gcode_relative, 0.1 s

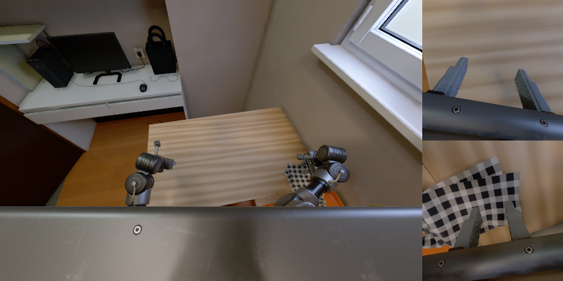R 397 -505 109, 9 -2 -100, 100 1 9, 35. L 419 233 146, 42 -3 -91, -17 -98 -5, 70. Base. Head 0 58. Camera 119 0 844, 53 0 -85, 0 -100 0

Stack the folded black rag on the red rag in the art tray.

T1 G91 G1 X10.4 Y2.9 Z-7.4 A0.2 B0.6 C-0.7 S34.8
